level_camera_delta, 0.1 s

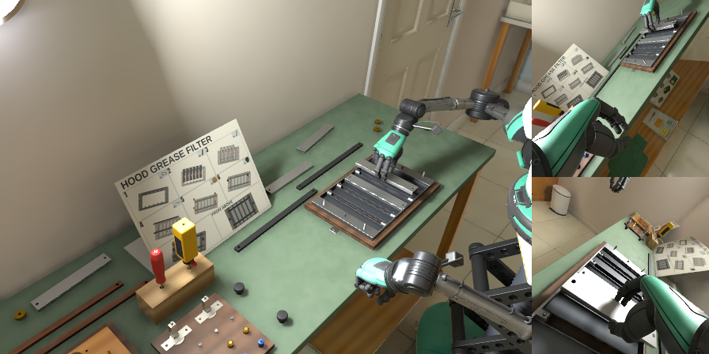R 401 921 1184, -4 100 -4, -69 -6 -72, 32, tips 15 22 124, 24 69 125, 6 69 125, -10 42 56, -22 42 51. L 256 837 637, 0 100 0, 41 0 -91, 8, tips 15 -35 124, 24 -58 125, 6 -59 125, -10 -40 66, -22 -39 59. Base. Camera 991, 1 62 78, 100 -1 0

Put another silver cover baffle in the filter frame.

R500506499500500500485t501510498i499496499m500494498r500499501l500500500 L500500500500500500499t500500500i501500500m500500500r500500500l500500500
